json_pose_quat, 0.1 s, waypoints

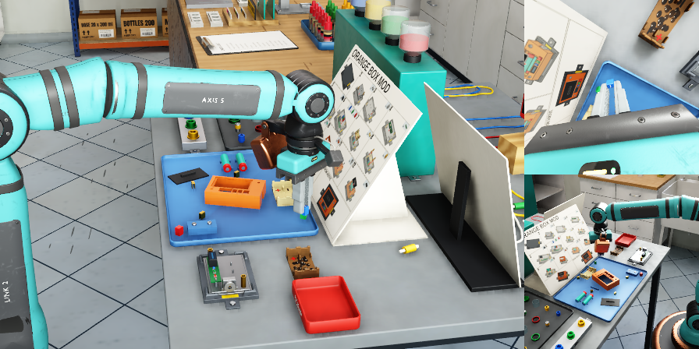R 594 168 56, 0 0 -100, -73 -68 0, 11. Camera 354 -1066 756, 11 89 -45, 99 -12 1
{"arm": {"position": [0.594, 0.168, 0.056], "rotation": [0.001, -0.918, 0.397, -0.001], "gripper": 0.011}}

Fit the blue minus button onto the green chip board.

{"arm": {"position": [0.585, 0.161, 0.071], "rotation": [0.000, -0.879, 0.476, 0.000], "gripper": 0.000}}
